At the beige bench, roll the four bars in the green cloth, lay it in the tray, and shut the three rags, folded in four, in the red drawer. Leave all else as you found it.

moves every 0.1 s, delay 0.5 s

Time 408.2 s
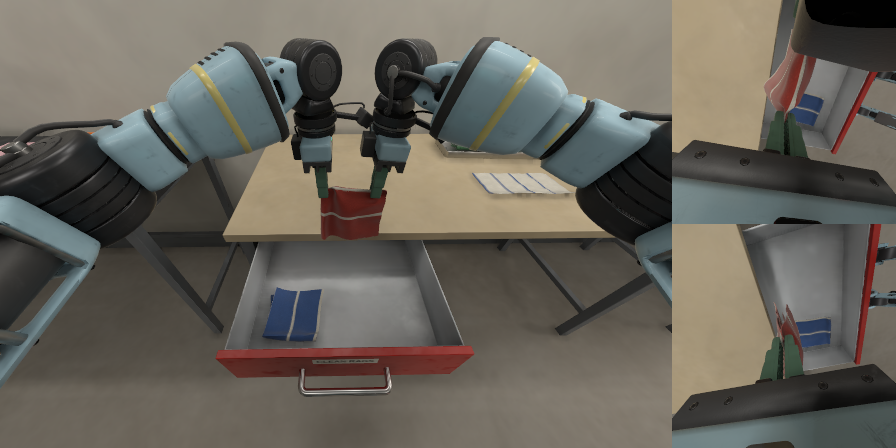C543 R520569348491600500500500400005e580530298 L492569348505600500501500400003e432533300 E500543

R502526501503500501500 L500526501503500501500
R502527502504499500500 L501527501503500500500
R501527502504499500500 L500527501504500500500
R500526502505500500500 L500526503505500500500
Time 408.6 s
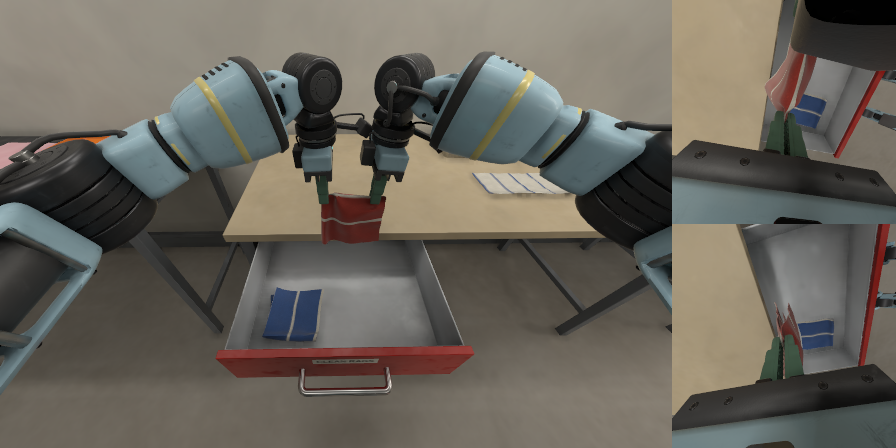C543 R520575348492600502500502400005e582533298 L492576348505600503501503400003e430537300 E500543

R500526504507500500500 L500525504507500500500e492510499
R501526505508500500500 L500526504507500500500e493510499
R501526505508500501500 L500526504507500500500e494511499
R500526504507500501500 L500527505507500500500
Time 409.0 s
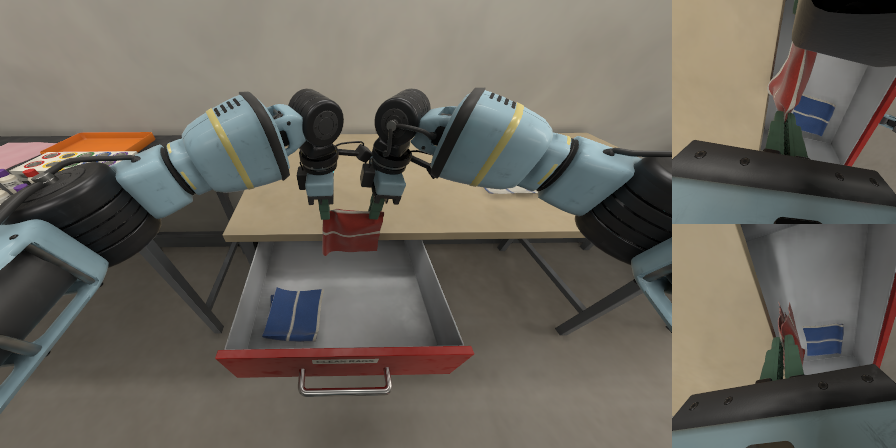C543 R521587349491599508501508400005e586539297 L493587349504600508501508400003e428543300 E500543

R500527504507500500500 L500527505508500500500
R499526504507501500500 L500526504508500500500
R499526504507500500500 L500526503507501500500
R500526503507500500500 L500526503507500500500
